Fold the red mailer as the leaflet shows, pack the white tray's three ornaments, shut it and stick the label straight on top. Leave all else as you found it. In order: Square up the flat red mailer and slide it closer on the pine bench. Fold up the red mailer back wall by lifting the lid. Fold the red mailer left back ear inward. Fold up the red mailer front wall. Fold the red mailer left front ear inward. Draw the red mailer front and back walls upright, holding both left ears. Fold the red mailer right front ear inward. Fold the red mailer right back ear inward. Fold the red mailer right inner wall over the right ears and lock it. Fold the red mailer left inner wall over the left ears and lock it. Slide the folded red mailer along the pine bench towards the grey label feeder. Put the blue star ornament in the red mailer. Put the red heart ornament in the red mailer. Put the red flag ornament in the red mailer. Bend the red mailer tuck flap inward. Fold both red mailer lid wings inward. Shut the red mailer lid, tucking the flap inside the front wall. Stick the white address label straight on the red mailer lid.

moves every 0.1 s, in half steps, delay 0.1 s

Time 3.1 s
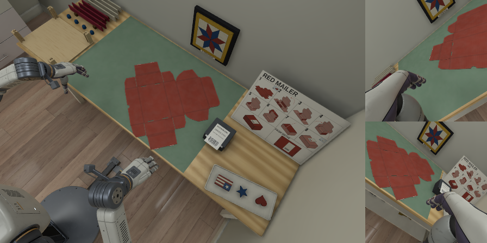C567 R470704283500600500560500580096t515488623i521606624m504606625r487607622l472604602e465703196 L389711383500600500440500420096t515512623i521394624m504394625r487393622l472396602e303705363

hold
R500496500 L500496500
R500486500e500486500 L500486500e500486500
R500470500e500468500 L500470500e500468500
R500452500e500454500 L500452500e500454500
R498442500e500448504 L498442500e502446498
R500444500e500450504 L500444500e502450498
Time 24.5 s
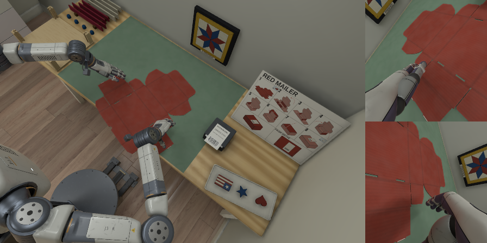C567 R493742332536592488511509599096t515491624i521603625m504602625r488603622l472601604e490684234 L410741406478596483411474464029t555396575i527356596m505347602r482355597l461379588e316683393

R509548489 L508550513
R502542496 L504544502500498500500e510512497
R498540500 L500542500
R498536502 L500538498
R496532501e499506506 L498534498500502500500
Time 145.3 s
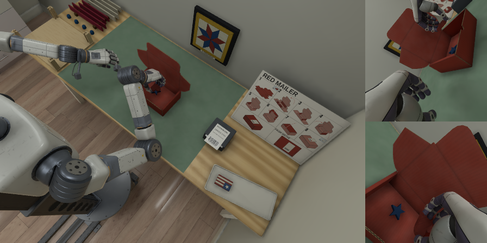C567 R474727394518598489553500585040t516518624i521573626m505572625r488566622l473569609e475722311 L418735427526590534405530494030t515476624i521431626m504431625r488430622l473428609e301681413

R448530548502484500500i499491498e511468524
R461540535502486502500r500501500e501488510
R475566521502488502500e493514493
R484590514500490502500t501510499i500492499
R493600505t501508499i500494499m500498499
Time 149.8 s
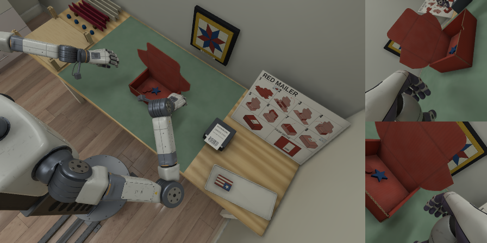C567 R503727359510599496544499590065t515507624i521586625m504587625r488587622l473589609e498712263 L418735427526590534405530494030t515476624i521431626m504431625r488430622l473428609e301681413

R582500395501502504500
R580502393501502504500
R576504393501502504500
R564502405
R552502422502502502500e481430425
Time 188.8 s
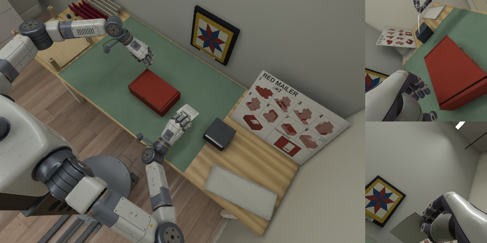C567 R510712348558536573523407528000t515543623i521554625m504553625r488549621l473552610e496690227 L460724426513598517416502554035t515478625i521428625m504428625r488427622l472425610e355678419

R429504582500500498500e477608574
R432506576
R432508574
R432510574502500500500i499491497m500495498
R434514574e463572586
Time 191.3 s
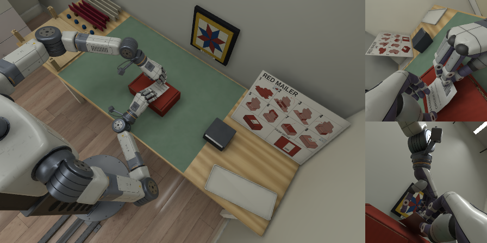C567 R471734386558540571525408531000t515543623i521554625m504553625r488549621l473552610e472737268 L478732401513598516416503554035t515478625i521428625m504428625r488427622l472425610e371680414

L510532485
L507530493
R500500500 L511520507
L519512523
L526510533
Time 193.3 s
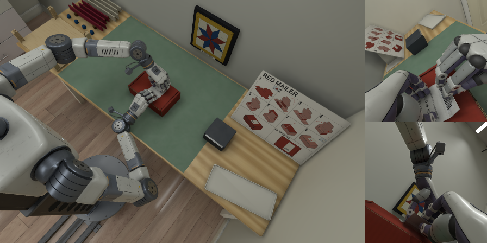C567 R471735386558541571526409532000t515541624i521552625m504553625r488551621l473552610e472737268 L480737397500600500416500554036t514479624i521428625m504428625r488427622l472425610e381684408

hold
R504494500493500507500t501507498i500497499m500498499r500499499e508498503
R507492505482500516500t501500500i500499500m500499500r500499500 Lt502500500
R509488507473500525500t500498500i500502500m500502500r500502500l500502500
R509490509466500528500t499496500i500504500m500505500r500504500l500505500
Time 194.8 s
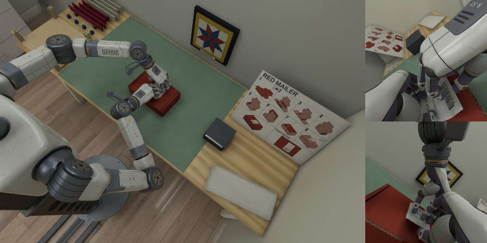C567 R472735386532587539555450567013t515532624i521560625m504561625r488561622l473563610e477733280 L480738397501600500416501554032t515476624i522429625m504429625r488427622l472425610e380685408

R475492471495500505500t498499500 Lt499501500i499500500m500499500
Rt499500500 Li499499500
Rt500501500
Rt501501500 Lt500502501
hold
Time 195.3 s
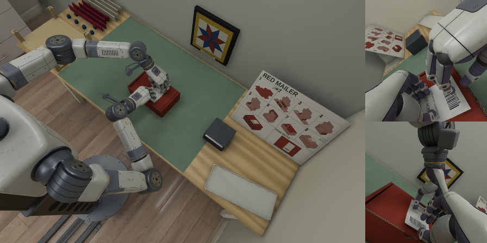C567 R468734382529588536556453568013t514532624i521560625m504561625r488561622l473563610e476734279 L480738396501600500416501554031t515476623i521430625m504429624r488427622l472425610e380685407

hold
hold
hold
R504504502
hold
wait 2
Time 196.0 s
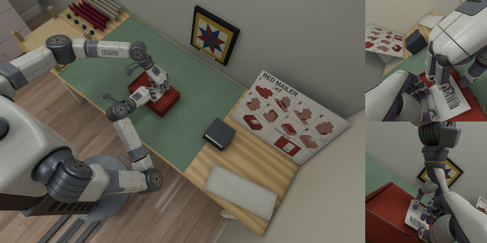C567 R468734382529588536556453568013t515533624i521560625m504561625r488561622l473563610e476734279 L480738396501600500416500554031t515475624i521429625m504429624r488427622l472425610e380685408

R483510476516500486500
R466518449531500474500e484514417
R459532442543498465500e476516398
R469540458545498461500e475510412 L498514502502500498500
R480552479547500462500e472512436 L496512498518500486500
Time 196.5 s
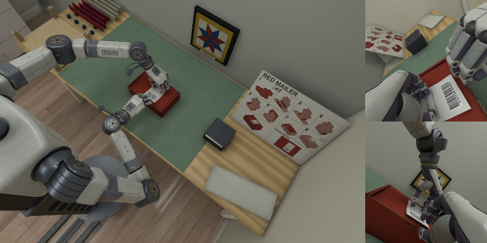C567 R463737375543574552547433557013t515533624i521560625m504561625r488561622l473563610e474736267 L480738396501600500416500554031t515475624i520429625m504429624r488427622l472425610e380685407

R489556493547500464500e476510465 L491508491531500476500
R500548504536498472500e485508490 L480508479527502477500
R507536511523498481500 L474508469514502488500
R507520511 L467510460
L465510455
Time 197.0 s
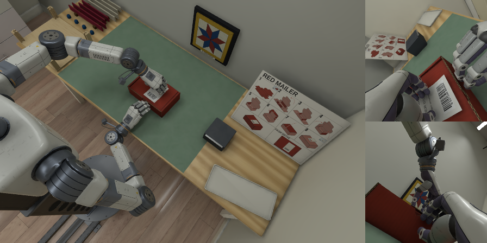C567 R463746375556544570528410534013t515533624i521560625m504561625r488561622l473563610e469738259 L477738393513598516416503555032t513476624i520429625m504428625r488427622l472425610e372684412

L463510455e476496511
L465510457
R502500500 L475508471
L488508486
hold
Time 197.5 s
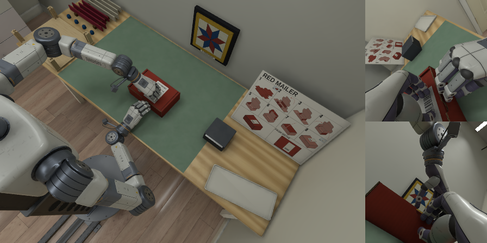C567 R463747375557544570528410534013t515533624i521560625m504561625r488561622l473563610e469738260 L470738384514598516416503555033t513476624i520429625m504428625r488427622l472425610e367683415

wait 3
R500500500
hold
hold
L500490500t503502500i501499500
R498500498t500493500i500507500m500507500r500507500l500507500 L498474502t503504500i501497500m500498500r500498500l500498500
R492494483t500491500i500509500m500508500r500508500l500508500 L495456507t501505500i501496500m500496500r500497500l500497500
R490484468t500494500i500506500m500506500r500506500l500506500 L486450514t500505500i500496500r500496500l500496500
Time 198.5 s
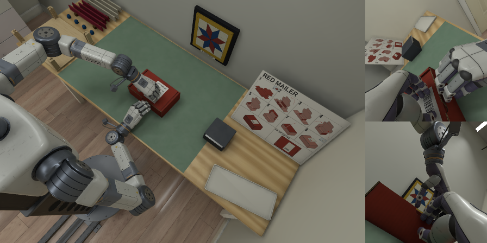C567 R463747375557544570528410534015t515532624i521561625m504562625r488562622l473564610e469738260 L470737384513598516416502555035t515478624i521428625m504428625r488427622l472425610e367682415

R503472458t500489500i500511500m500511500r500510500l500510500 L470444531500498500500
R526460457498498502500 L454444547
R552450452493498505500m500507500 L437448565500498500500e424470525
R571444446491498507500l500503499 L428456578e419474522
R584442442489498509500 L425464585e415482518
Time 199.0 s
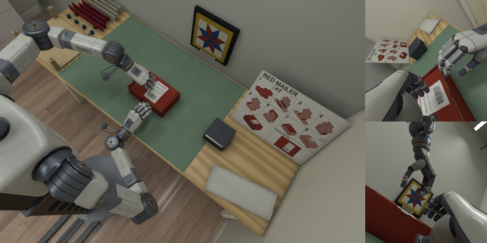C567 R466740366555546570529411536043t515518624i521576625m504576625r487576622l473578610e474733251 L462724392513598516416503554043t515483624i521424625m504424625r487423622l472421610e358676419

R590442445489498509500 L423474587e416492512
R594444457487500510500 L422482589e414494507
R601448468487500510500 L427490586
R605452479484500512500 L452496561
R605456485485502510500 L478498528
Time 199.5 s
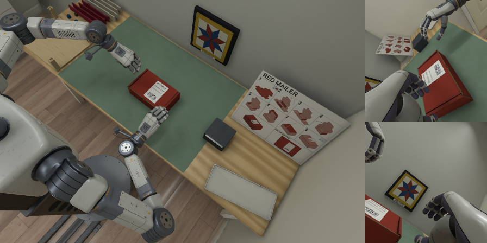C567 R487727354550557565535418545044t515517624i521576625m504576625r487576622l473579609e491711237 L444718413514598516416503554044t515483624i521424625m504424625r487423622l472421610e338673422

R572470491489502509500
hold
hold
hold
hold
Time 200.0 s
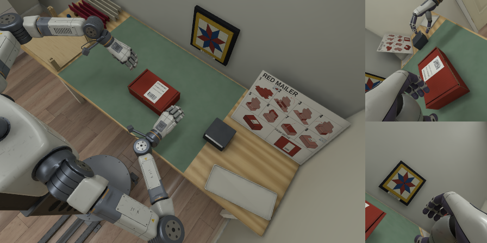C567 R501721352547565560540424551044t515517624i521576625m504576625r487576622l473579609e497696232 L442718416513598516416503554044t515483624i521424625m504424625r487423622l472421610e335673422

hold
hold
hold
R500500500 L502500500
hold
hold
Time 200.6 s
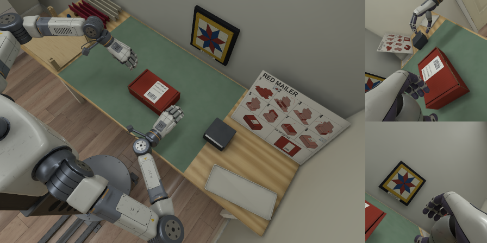C567 R501721352547564560540424551044t515517624i521576625m504576625r487576622l473579609e497697232 L442718416513598516416503554044t515483624i521424625m504424625r487423622l472421610e335673422

hold
hold
hold
hold
hold
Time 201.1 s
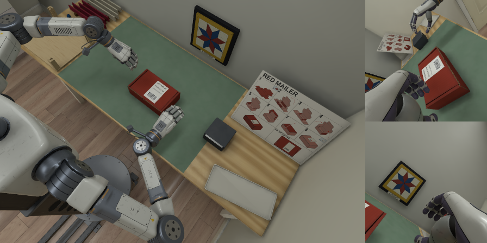C567 R501721352547564560540424551044t515517624i521576625m504576625r487576622l473579609e497697232 L442718416513598516416503554044t515483624i521424625m504424625r487423622l472421610e335673422

hold
hold
hold
hold
hold
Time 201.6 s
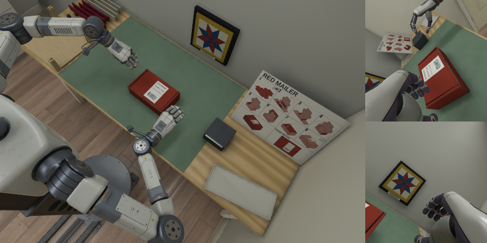C567 R501721352547564560540424551044t515517624i521576625m504576625r487576622l473579609e497697232 L442718416513598516416503554044t515483624i521424625m504424625r487423622l472421610e335673422

done
